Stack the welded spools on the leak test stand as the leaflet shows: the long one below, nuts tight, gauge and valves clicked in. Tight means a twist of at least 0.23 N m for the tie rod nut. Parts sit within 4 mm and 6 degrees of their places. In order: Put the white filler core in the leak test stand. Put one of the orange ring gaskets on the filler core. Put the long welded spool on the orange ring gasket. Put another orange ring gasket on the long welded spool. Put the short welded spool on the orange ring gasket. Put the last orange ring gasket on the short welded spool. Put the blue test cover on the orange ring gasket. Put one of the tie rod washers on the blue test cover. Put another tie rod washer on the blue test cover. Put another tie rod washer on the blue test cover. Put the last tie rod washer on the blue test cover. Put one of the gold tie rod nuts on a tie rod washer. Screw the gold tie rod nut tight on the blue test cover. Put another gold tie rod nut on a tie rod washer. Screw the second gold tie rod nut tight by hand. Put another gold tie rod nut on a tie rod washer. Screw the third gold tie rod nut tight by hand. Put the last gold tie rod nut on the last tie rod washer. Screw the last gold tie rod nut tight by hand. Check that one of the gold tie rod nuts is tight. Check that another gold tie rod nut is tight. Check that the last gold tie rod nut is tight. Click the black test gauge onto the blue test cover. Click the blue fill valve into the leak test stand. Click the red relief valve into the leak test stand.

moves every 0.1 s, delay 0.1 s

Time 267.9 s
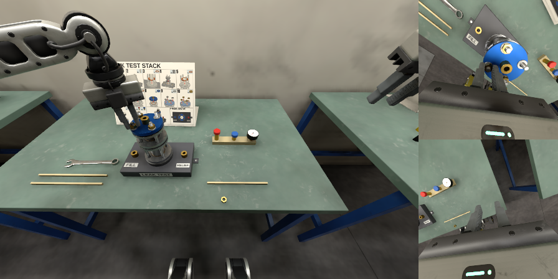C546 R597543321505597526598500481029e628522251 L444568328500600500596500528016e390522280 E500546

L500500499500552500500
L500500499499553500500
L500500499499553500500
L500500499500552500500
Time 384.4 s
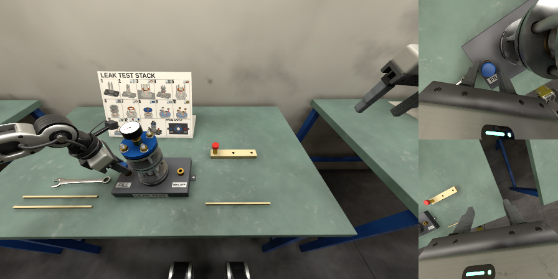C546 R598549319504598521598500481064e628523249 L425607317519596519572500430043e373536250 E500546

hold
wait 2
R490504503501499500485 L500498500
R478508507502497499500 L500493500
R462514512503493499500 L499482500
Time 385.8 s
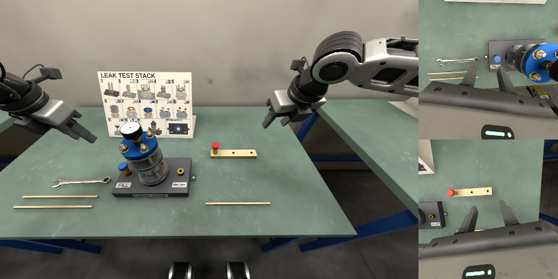C546 R546573334494593536598499520049e614521277 L412568318504597523598500482042e372530245 E500546

R445535517506486502500e468513533 L476455500498472500500
R445537517506486502500e467514530 L482468500498480501500
R447538517506486503500 L489481501499489501500
R451537515505488503500 L494491501500495500500
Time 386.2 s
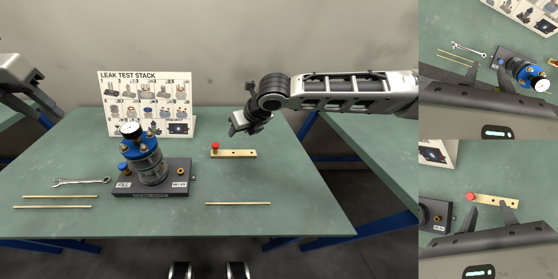C546 R522589342483590541592500540049e600526292 L403551317496598521598500518042e373527248 E500546

R458533513505491502500
R473524509503494501500
R487514505
R495506502501499501500
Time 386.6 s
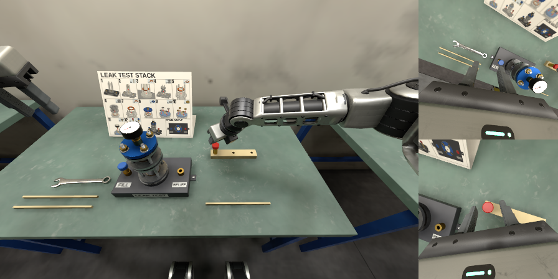C546 R506601346475587542586500551049e587535300 L402549317496598521598500521042e373527249 E500546

hold
hold
hold
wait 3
R500506501
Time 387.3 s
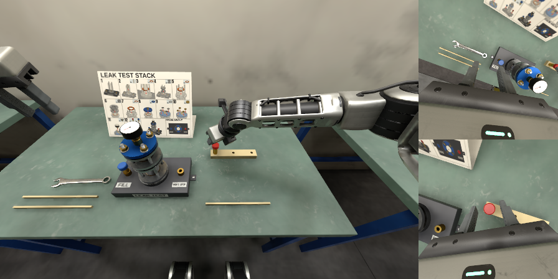C546 R505602346474587543586500551049e586536300 L402550317496598521598500521042e373527249 E500546

R500512501
R500517500
R500519500
R500515500
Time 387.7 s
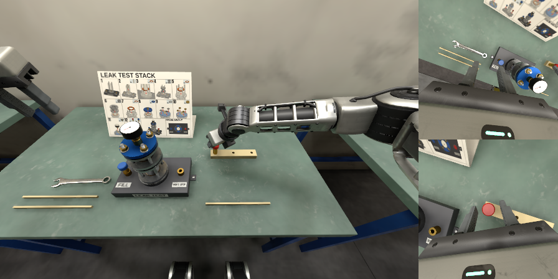C546 R505608346474587543586500551049e585539300 L402550317496598521598500521042e373527249 E500546

R499508500
R500503500
hold
hold
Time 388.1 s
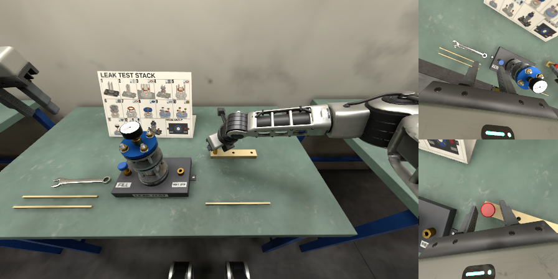C546 R505611346474587543586500551049e584541300 L402550318496598521598500521042e373527249 E500546

R500500500500500500460
R500500500500500500460
R500500500500500500463
R500500500
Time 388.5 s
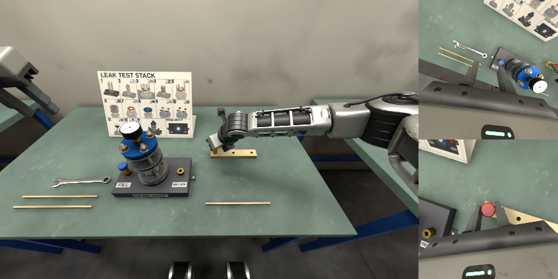C546 R505611346474587543586500551029e584541300 L402550318496598521598500521042e373527249 E500546

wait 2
R500494500
R499486499
R494476495
R487468489
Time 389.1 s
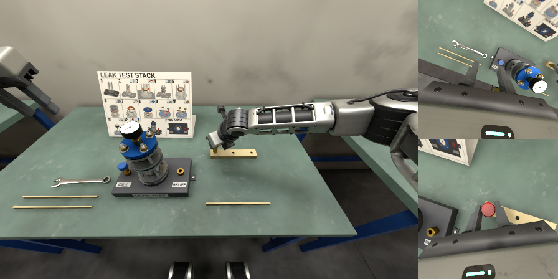C546 R504605345474587543586500551029e585538300 L402550317496598521598500521042e373527249 E500546

R473467478 L500500500
R461471467
R453479461500500499500e461487513
R451488459
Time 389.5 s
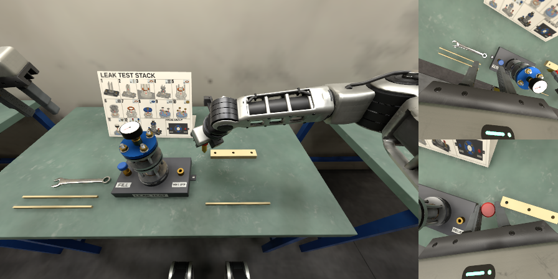C546 R492594334475587543586500551029e578534303 L402550318496598521598500521042e373527249 E500546

R456501463
R464510469
R478513481
R491510492
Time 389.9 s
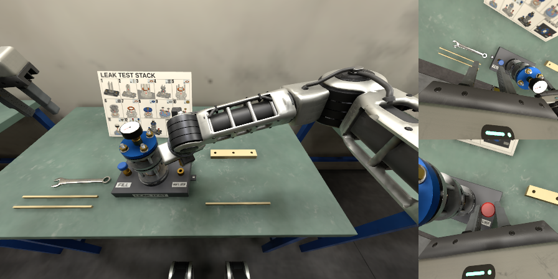C546 R474595319475587543586499551029e559533306 L402550318496598521598500521042e373527249 E500546

R498506498
hold
hold
hold
hold
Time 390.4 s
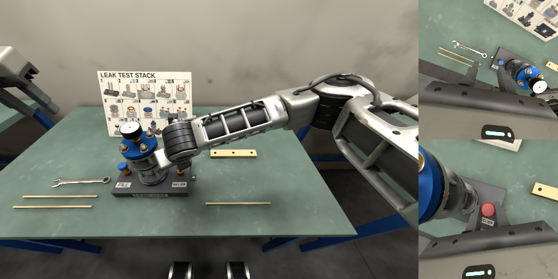C546 R473597318475587543586500551029e556535306 L402550318496598521598500521042e373527249 E500546

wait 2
R500500500
R499502499501500501500
R499504499
R499505499
R499505500
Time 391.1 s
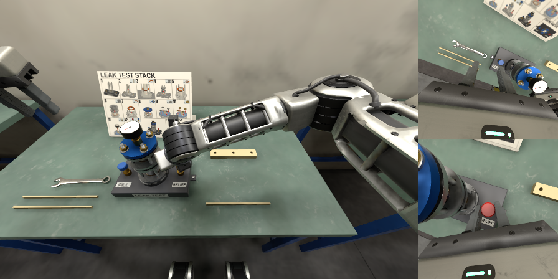C546 R473598318474586543586500551029e556536306 L402550318496598521598500521042e373527249 E500546

R500505500
R500505500
R500506500
R499507499
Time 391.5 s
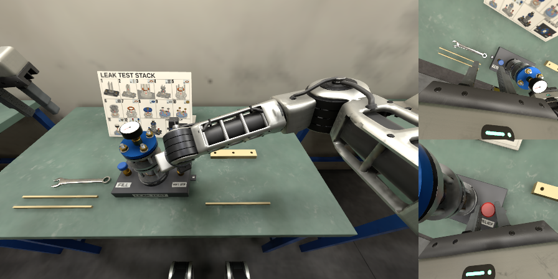C546 R472600318475586544586499551029e556537306 L402549318496598521598500521042e373527249 E500546

R499508499
R499507500
R499508500
R499508500
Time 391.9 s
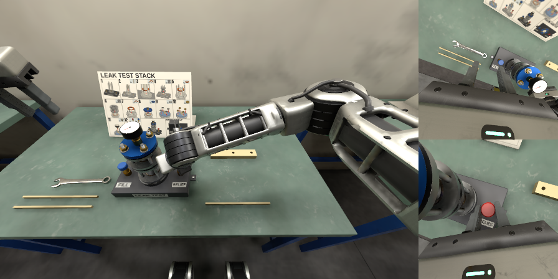C546 R472602318475586544586499551029e556538306 L402549318496598521598500521042e373527249 E500546

hold
hold
hold
R500500500500500500500
hold
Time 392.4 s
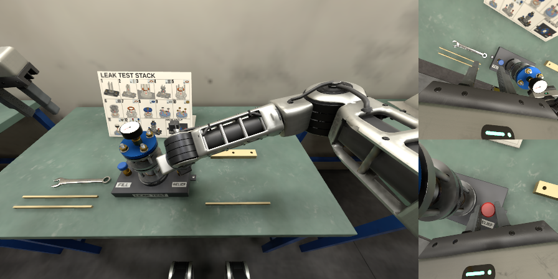C546 R473602318475586544586499551029e556539306 L402550318496598521598500521042e373527249 E500546

hold
hold
R500500500500500500514
hold
hold
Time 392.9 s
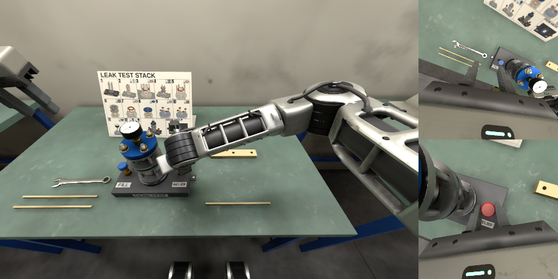C546 R473602318475586544586499551043e556539306 L402549318496598521598500521042e373527249 E500546

hold
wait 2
R501498498
R503493495499500500500
R509482492499501500500
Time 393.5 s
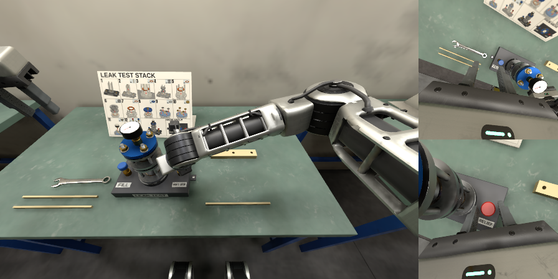C546 R473601317475586543586499551043e556538306 L402550318496598521598500520042e373527249 E500546

R516471492499502500500
R527463495498504499500
R537458499497507499500
R544457500496509498500
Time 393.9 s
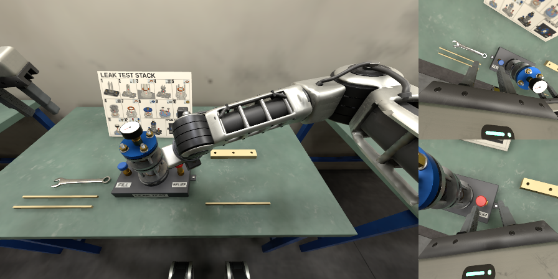C546 R482588315477587543588500547043e563531306 L402550318496598521598500521042e373527249 E500546

R549459501496510498500
R552462502496511498500
R555464502495511498500
R558468502495511498500
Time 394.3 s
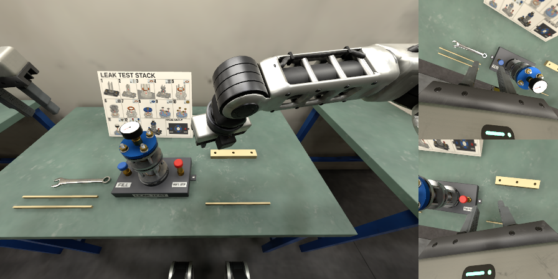C546 R504570316486590541594500533043e581521301 L402550318496598521598500520042e373527249 E500546

R560473502495511498500
R561478502495511499500
R563481502495511499500
R565485502495511499500e540502459
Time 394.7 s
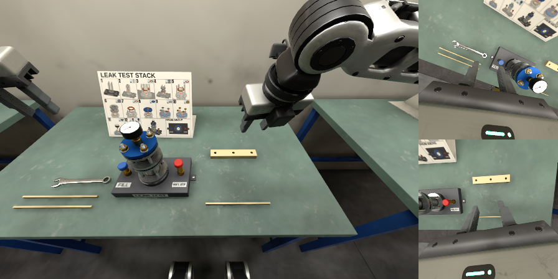C546 R531559317493593536599501517043e603517288 L402550318496598521598500520042e373527249 E500546

R565489502495511499500e537505457
R566492502495511499500e530507458
R566493502495511500500
R565494502495511500500
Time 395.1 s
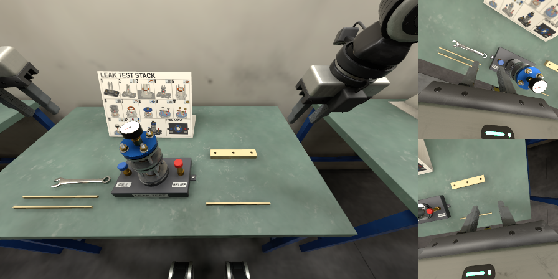C546 R559554318500596530600500500043e619520270 L402550318496598521598500520042e373527249 E500546

R565494502495511500500
R562494502495510500500
R557494502496508500500
R543495502498505499500
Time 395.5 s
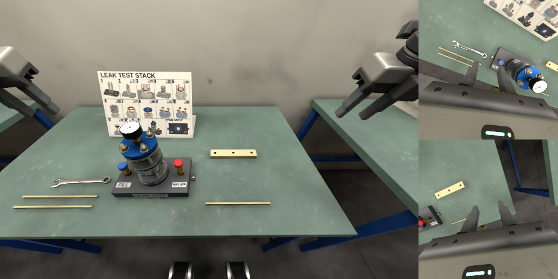C546 R587551319502597522599501485043e627524255 L402550318496598521598500521042e373527249 E500546

R527496501499503499500
R512498501
hold
R500500500
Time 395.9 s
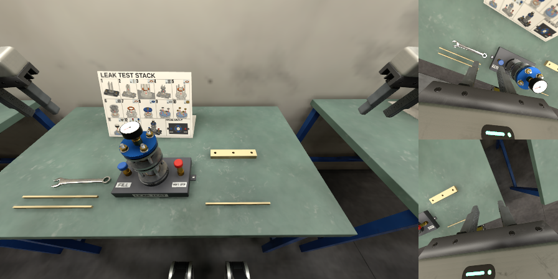C546 R598550319504598521598500481043e628526250 L402550318496598521598500521042e373527249 E500546

R500500500
hold
hold
hold
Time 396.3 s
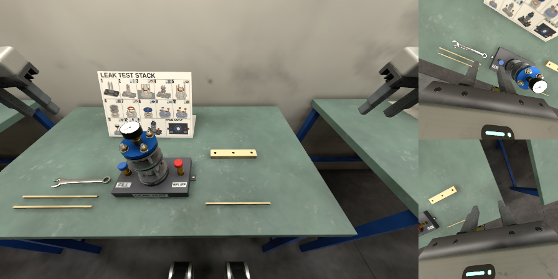C546 R598550319504598521598500481043e628526250 L402550318496598521598500521042e373527249 E500546

hold
hold
hold
hold
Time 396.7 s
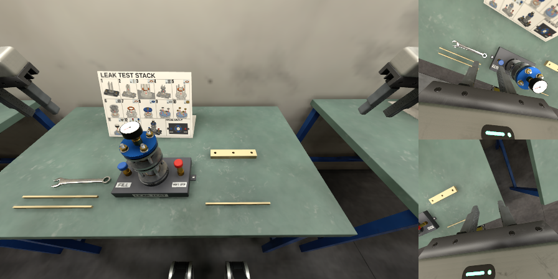C546 R598550319504598521598500481043e628526250 L402550318496598521598500521042e373527249 E500546

done
